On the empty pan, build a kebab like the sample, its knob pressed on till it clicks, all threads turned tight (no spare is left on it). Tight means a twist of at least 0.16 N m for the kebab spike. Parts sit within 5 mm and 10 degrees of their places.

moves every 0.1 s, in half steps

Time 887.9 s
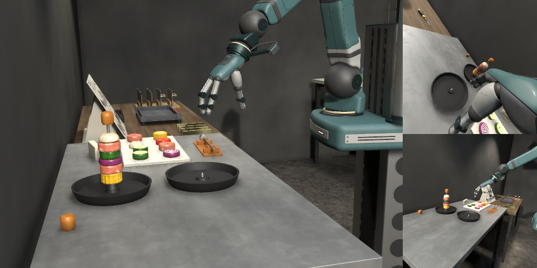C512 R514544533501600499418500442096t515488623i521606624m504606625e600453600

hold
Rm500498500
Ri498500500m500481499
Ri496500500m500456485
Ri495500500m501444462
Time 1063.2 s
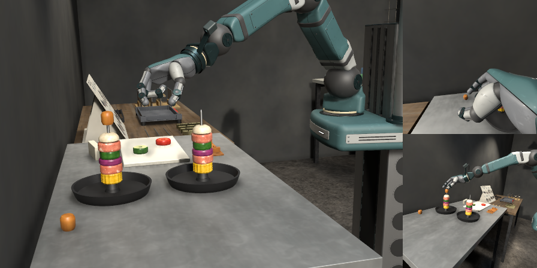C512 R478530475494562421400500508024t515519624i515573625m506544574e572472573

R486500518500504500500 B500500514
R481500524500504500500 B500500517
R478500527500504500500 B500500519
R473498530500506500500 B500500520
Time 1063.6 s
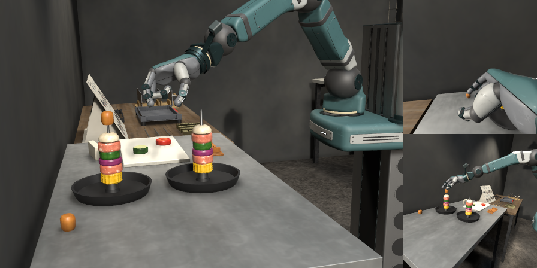C512 R481530472496562421400500506024t515519624i515573625m506544574e573472571

R466498536500508500500 B500500521
R463500541500508500500 B500500522
R464500543500508500500 B500500522
R462498543500508500500 B500500522
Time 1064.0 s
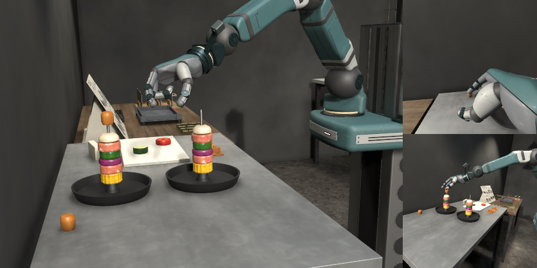C512 R482530471496562421400500505024t515519624i515573625m506544574e574471570

R460498544500508500500 B500500521
R460500544501508502500 B500500519
R462500543500508500500 B500500518
R463500541500508500500 B500500516
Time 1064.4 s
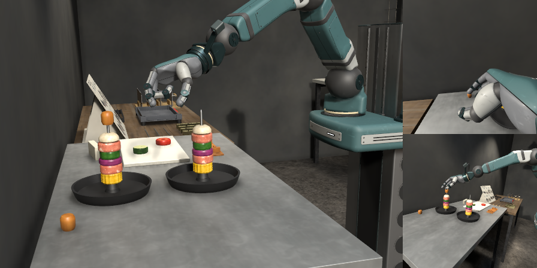C512 R482529471496562421400500506024t515519624i515573625m506544574e574471570

R467500538500508500500 B500500513
R470500533500506500500 B500500510
R474500528500506500500 B500500508
R481500522
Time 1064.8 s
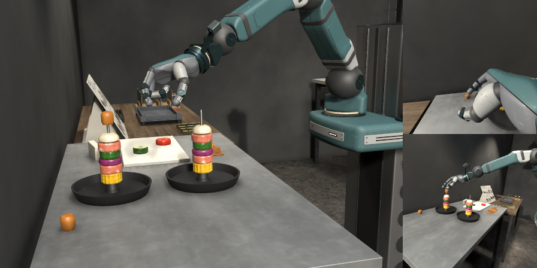C512 R479530474494562422400500508024t515519624i515573625m506544574e574471570

R486500518500504500500
R488500516
R490500511
R493500506
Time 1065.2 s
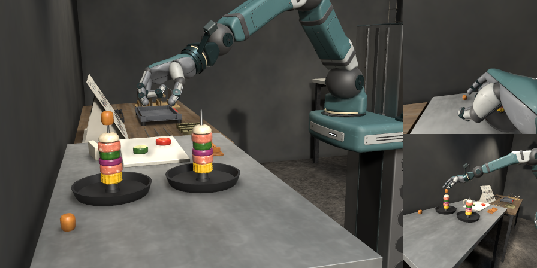C512 R477530476493562422400500509024t515519624i515573625m506544574e573471571

R497500503500500500500
hold
hold
hold
B500500504
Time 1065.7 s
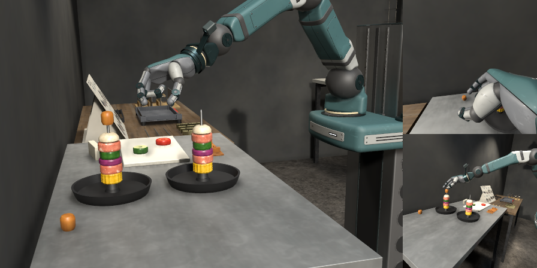C512 R477530477492562422400500509024t515519624i515573625m506544574e573471571

B500500513
B500500525
R501500498 B500500536
B500500545
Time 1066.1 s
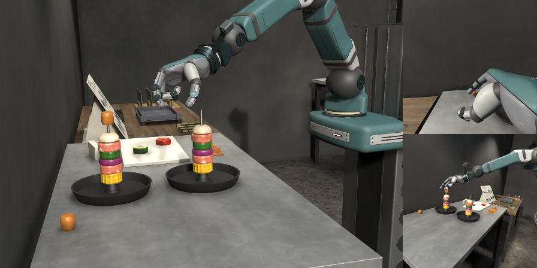C512 R489530464499562421400500501024t515519624i515573625m506544574e576471568

R502500499 B500500553
B500500561
B500500568
B500500572
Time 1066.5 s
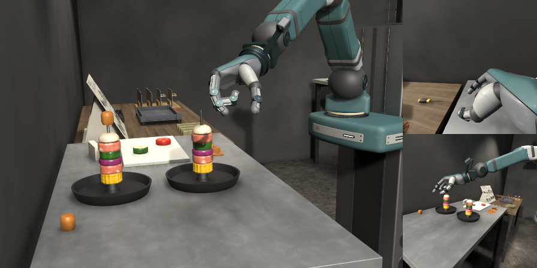C512 R520530439515562423402500481024t515519624i515573625m506544574e584471559

R502500499 B500500575
B500500577
B500500578
B500500576
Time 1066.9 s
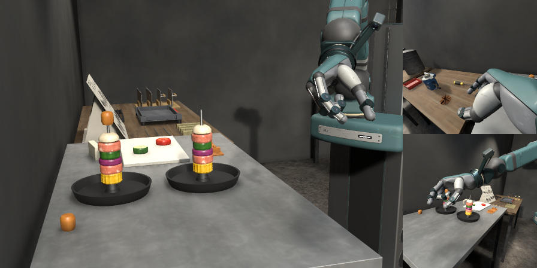C512 R564530419532562428409500459024t515519624i515573625m506544574e598471550

B500500573
B500500569
R500498500 B500500563
R498498501 B500500556
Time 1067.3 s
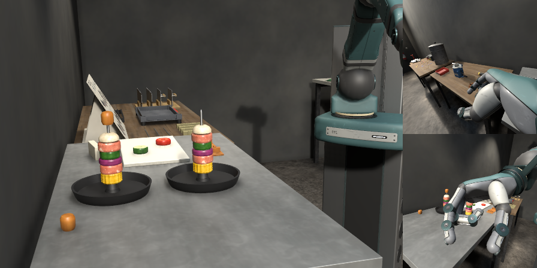C512 R604530409546562437419500441024t515519624i515573625m506544574e612471544

B500500547
R498500501 B500500538
B500500528
R498500501 B500500518
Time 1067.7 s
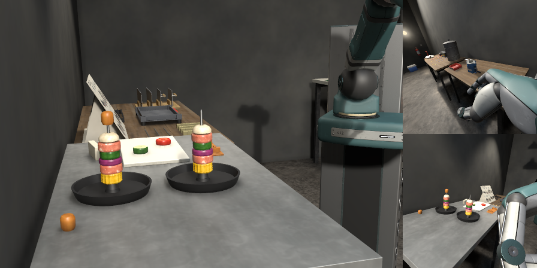C512 R626530408553562442426500433024t515519624i515573625m506544574e620471543

R496500501
B509500501
B524500499
R498504494 B539500499
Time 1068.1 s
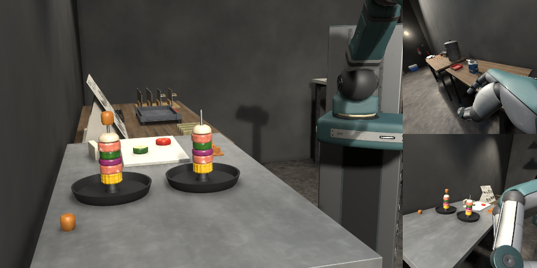C512 R624529402553562442426500432024t515519624i515573625m506544574e618471539

B548500498
B552500498
B549500499
B540500499
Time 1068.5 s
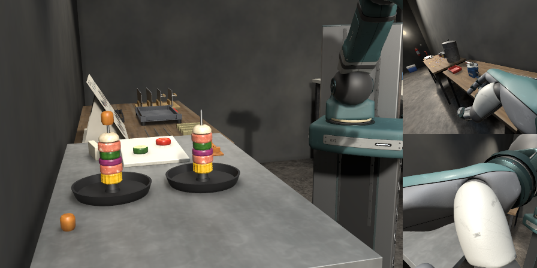C512 R612530382553562442426500433024t515519624i515573625m506544574e608471520

B526500500
hold
hold
hold
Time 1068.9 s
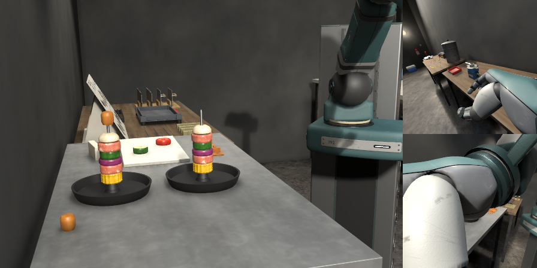C512 R611529379553562442426500433024t515519624i515573625m506544574e605471514

hold
hold
hold
R497500503500500500500
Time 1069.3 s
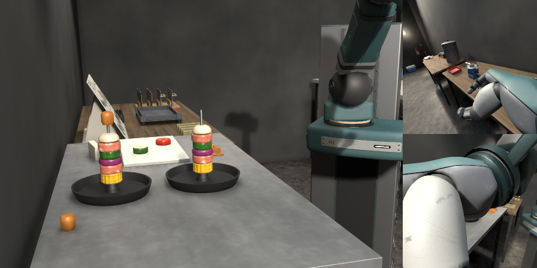C512 R610530379553562442426500433024t515519624i515573625m506544574e605471514

R480506510500504500500
R458510520500506500500
R435514530500510500500
R419518536500512500500
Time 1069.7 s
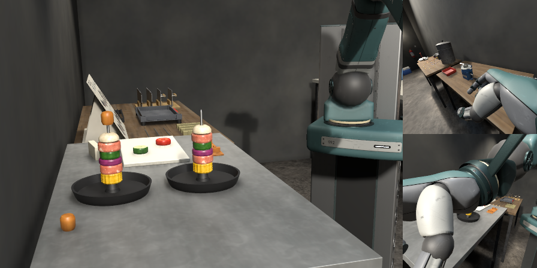C512 R600532384549562439422500437024t515519624i515573625m506544574e602469516

R411522540500514500500
R408522541500516500500
R406522542502516499500
R405522540502516499500
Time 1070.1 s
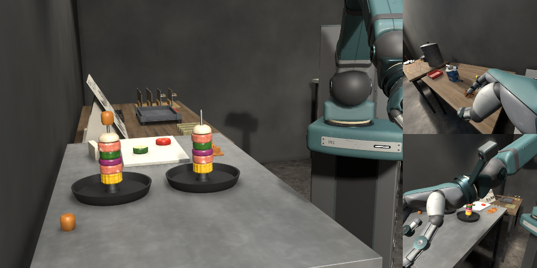C512 R579537393542562434415500447024t515519624i515573625m506544574e597466521

R405522540500516500500
R406524542501516502500
R404524542501516502500
R404522542500518500500
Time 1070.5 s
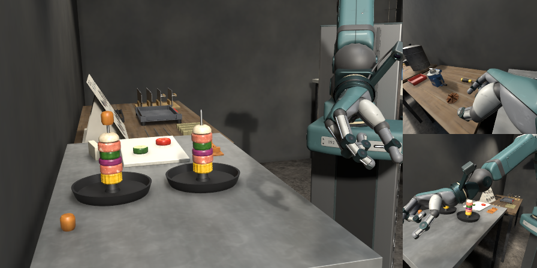C512 R559542402533562429409500458024t515519624i515573625m506544574e591465524

R404522542500518500500
R406524544502518499500
R406522542502516499500
R404522542501516502500
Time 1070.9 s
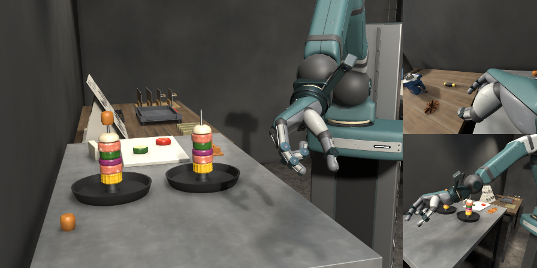C512 R538547411524562426405500470024t515519624i515573625m506544574e585466525

R404524542500518500500
R406522542500518500500
R406522542500516500500
R404522544500516500500
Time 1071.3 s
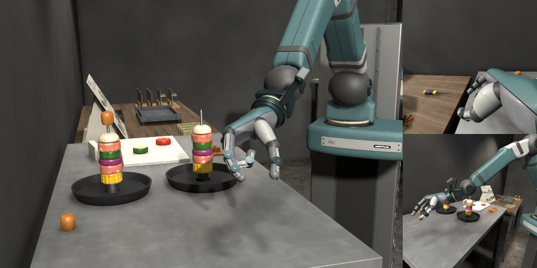C512 R518552420514562423402500482024t515519624i515573625m506544574e578468525

R404522544500516500500
R406522542500516500500
R406522542500516500500
R404522544500516500500
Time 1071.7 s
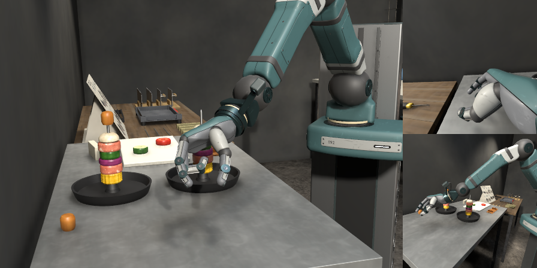C512 R497557428504562422400500495024t515519624i515573625m506544574e570472526

R404522544501516502500
R404522544501516502500
R406522544500516500500
R406522544500516500500
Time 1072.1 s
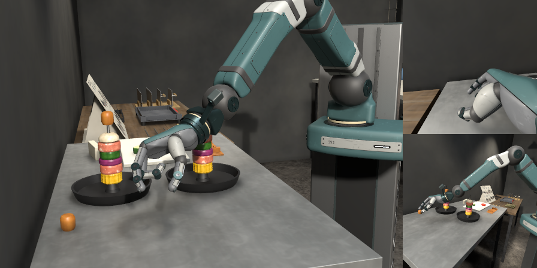C512 R476562438495563422400500506024t515519624i515573625m506544574e561478526

R406522542500514500500
R406524542500514500500
R404522544500514500500
R406522544501514502500
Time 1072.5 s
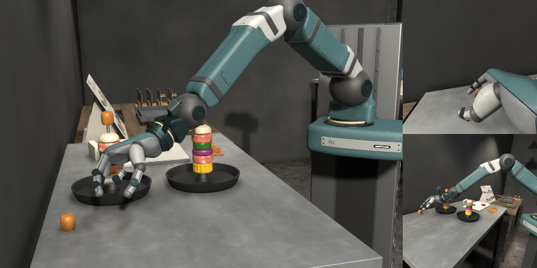C512 R455567446487563423401500517024t515519624i515573625m506544574e551486527

R410520543501512502500
R415520539500512500500
R432516533500510500500
R453512525500506500500
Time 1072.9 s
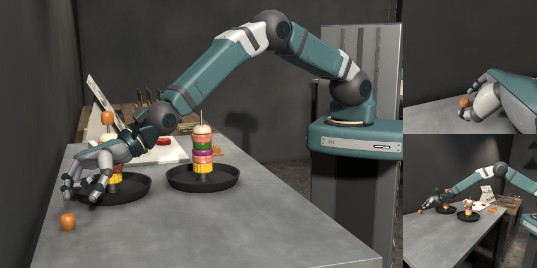C512 R439571453482563425403500524024t515519624i515573625m506544574e543496528

R473504515
R488502507
hold
hold
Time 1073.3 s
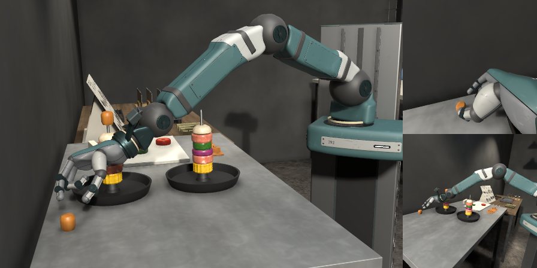C512 R436572455481563425403500525024t515519624i515573625m506544574e541498529

R501498502498500501500
hold
R500500500500500500500
R499502498
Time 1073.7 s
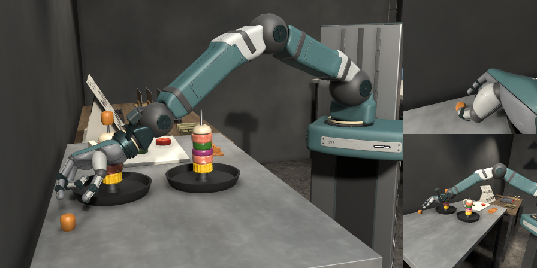C512 R436572455480563425403500525024t515519624i515573625m506544574e541498529

R497510488
R494520479500498500500
R492532477
R493538481500498500500
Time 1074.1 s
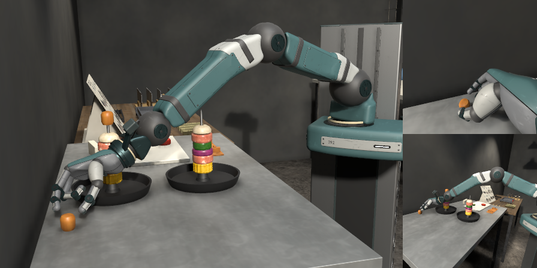C512 R435577451481563425403500524024t515519624i515573625m506544574e539503527

R497534488
R498526494
R499512498
hold
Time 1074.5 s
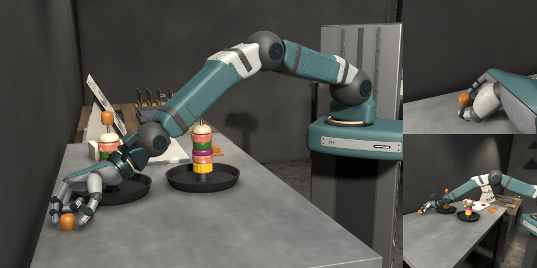C512 R435582450482563424403500524024t515519624i515573625m506544574e538508526

hold
Rt500505500i499496500
R500500500
Rt500505500i500496500
Rt500504500i500496500
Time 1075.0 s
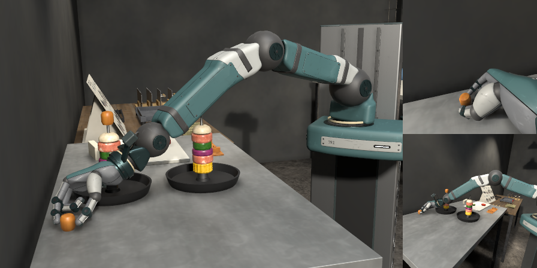C512 R435582450482563424403500524017t515524624i515570625m506544574e538508526

Rt500504500i500496500
Ri500496500
Rt500504500i500496500
Rt500499500i500501500
Rt501503499i501497499
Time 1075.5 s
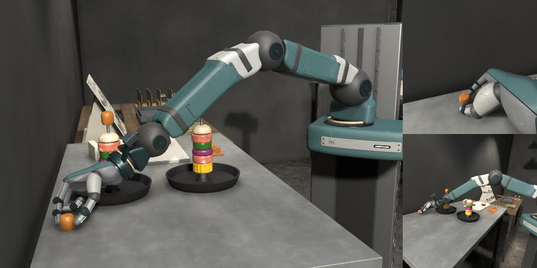C512 R435582450482563424403500524013t515527624i515567625m506544574e538508526

Rt500506498i501493498m500500497
Rt501507498
Rm500500497
Rm500500497
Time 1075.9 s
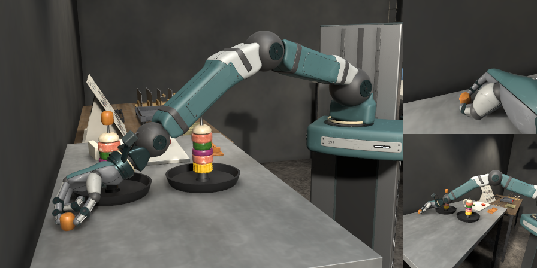C512 R435582450482563424403500524011t515528624i515565625m506544571e538508526

Rt500506499m500500497
Ri501494499m500500497
R500496500m500500497
R500478500
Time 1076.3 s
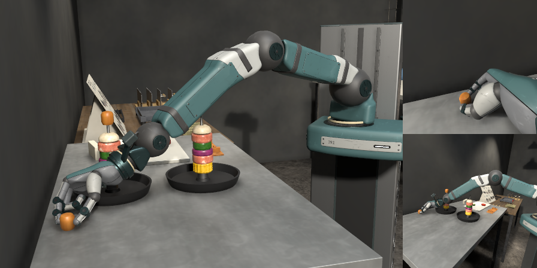C512 R435581450482563424403500524011t515528624i515565625m507544568e538508526

R500456500t501507499i501493499m500500497
R500428500
R500408500m500500497
R502398499
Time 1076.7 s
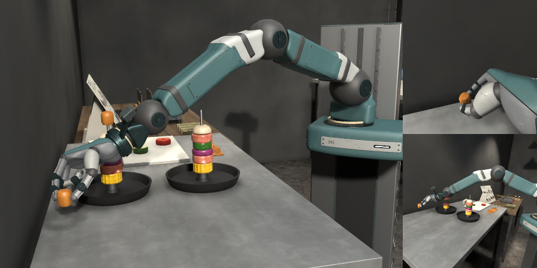C512 R435567450482563424403500524011t515529624i516565626m507544565e541500527

R502396499
R502396501
R506398507
R522408521
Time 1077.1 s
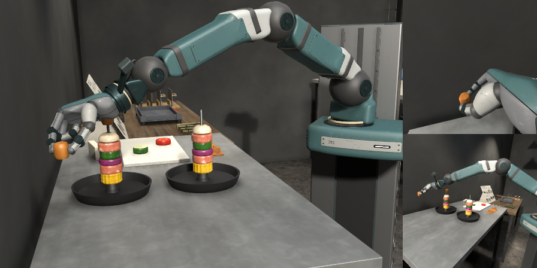C512 R435544450482563424403500524011t515529624i516565626m507544563e546490531

R539422539500502500500
R556446555t500508498i501492498m500501499
R566474567500502500500t500509498i501490497
R571492572500504500500t500510497i501489497
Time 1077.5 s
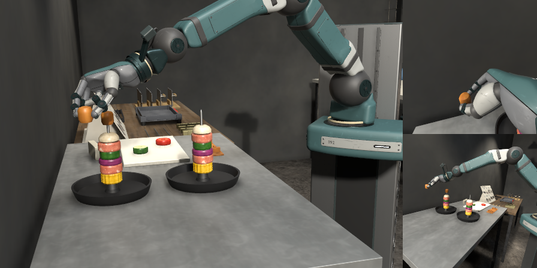C512 R447532462480563425403500526011t515529624i515565625m507545563e557473539

R573500572t501512497i502488497
R575504571502504499500
R574506573501504498500
R574506573501504498500i501488496
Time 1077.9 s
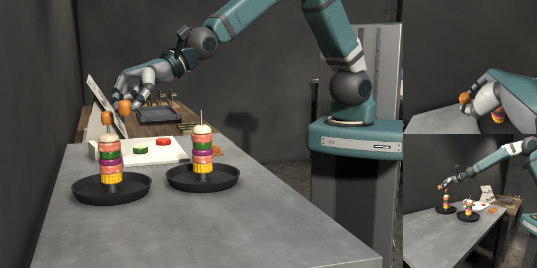C512 R463532478477562425404500529011t515529624i516565625m507545562e571461549

R573504572502504499500
R573504572500506500500
R574504573499506498500
R574504573501506498500
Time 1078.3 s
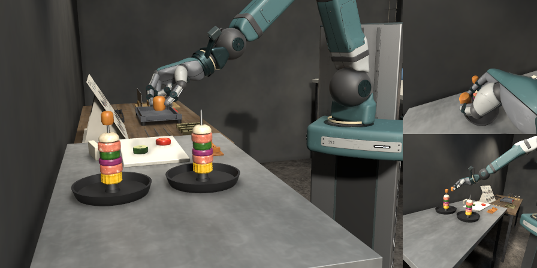C512 R479532494474562426406500533011t515529624i515565625m507545562e586454559

R573504572502506499500
R571504572500508500500
R568504569500508500500
R554502554502506499500
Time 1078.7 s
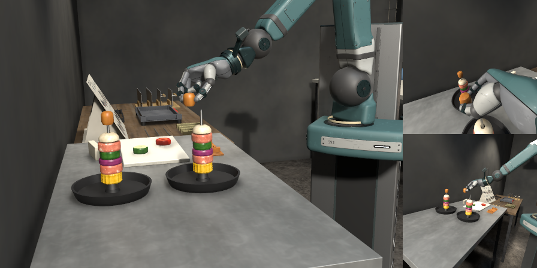C512 R495533510470562428408499538011t515529624i515565625m507545562e603451567

R537502536501504498500
R517502518
R506502507t501508498i501492498
R501502502t501505499i501496499m500500501
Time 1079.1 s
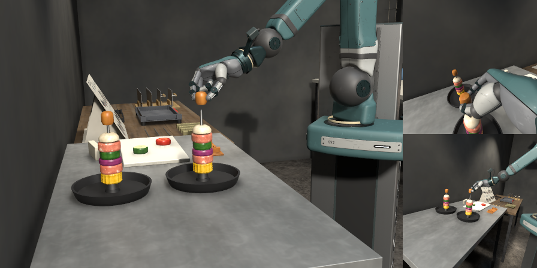C512 R500533515469563429408500540011t515529624i515565625m507545562e609451570

hold
Rm500499502
Rt500505499
R500500500500500500500
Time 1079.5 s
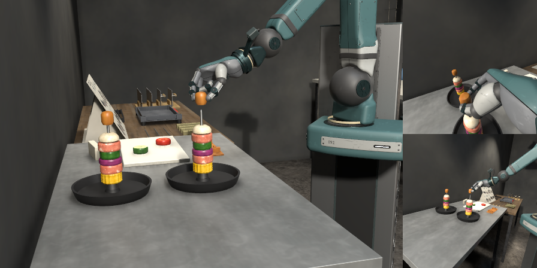C512 R500533515469563429408500540012t515528624i515566625m507544564e609451570

R501508502
R499516502
R499518502
R500516500
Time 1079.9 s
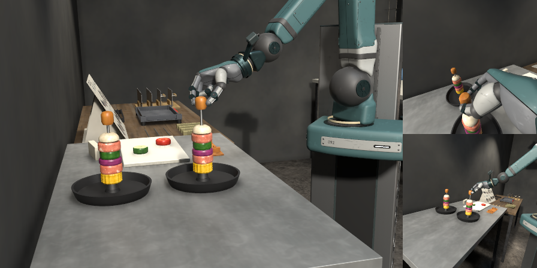C512 R500536515469563429408500540012t515528624i515565625m507544564e607451569

R500514500
R500514500
R500514500
R500512500
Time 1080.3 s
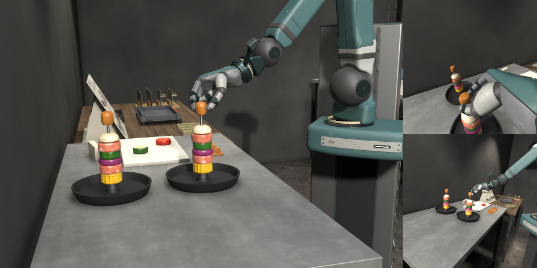C512 R500540515469563429408500540012t515528624i515565625m507544564e605451568

R500510500
R500508500
R501506502
hold
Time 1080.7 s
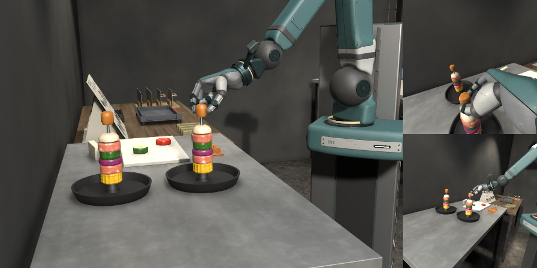C512 R500541515469563429408500540011t515528624i515565625m507544564e604451568

Rt500506499i500494499m500500501
Rt500505499i500495499
Rt501508498i501492498
R500504500t501511497i502488497m500501499
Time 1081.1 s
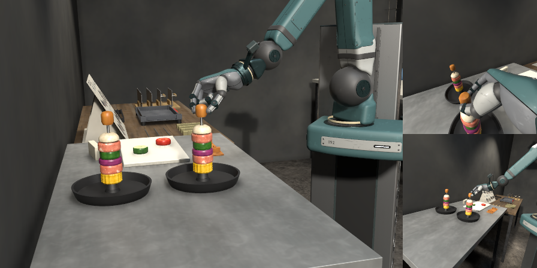C512 R500541515469563429408500540011t516529624i515565625m507544565e603451568

R500506500t501512497
R500508500t500514496i502486496
R500510500t500517495i502483495m500500499
Rt500519494i503481494
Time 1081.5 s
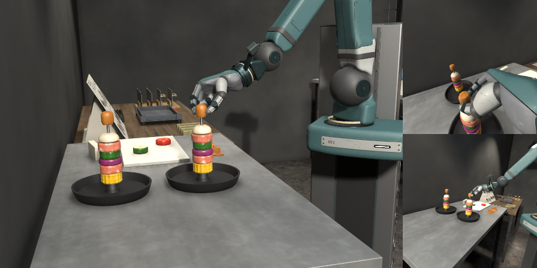C512 R500542515468563429408500540010t517530624i516565625m507545563e603451567

Rt500522493i503478492
Rt500525491i503476490
Rt501527490i504473489
hold
R500502500
